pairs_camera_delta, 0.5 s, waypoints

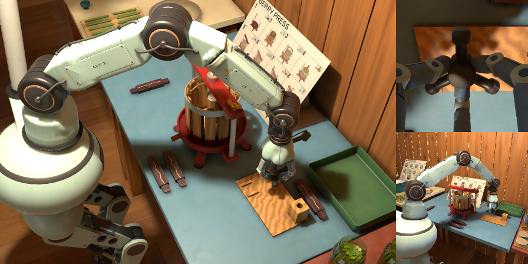R 220 118 1338, 1 68 73, -7 73 -68, 23, tips 0 -20 146, 17 10 146, -16 10 146. Base. Camera 1136, -1 -68 -73

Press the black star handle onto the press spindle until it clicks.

position x=-10 y=-67 z=-26 rotation rx=+0.4 ry=-2.2 rz=-2.4 grip=-15 thumb thumb_x=+0 thumb_y=+21 thumb_z=-11 index index_x=-27 index_y=-16 index_z=-19 middle middle_x=+27 middle_y=-17 middle_z=-19 | base forward=+0 left=+0 turn_left=+0.0
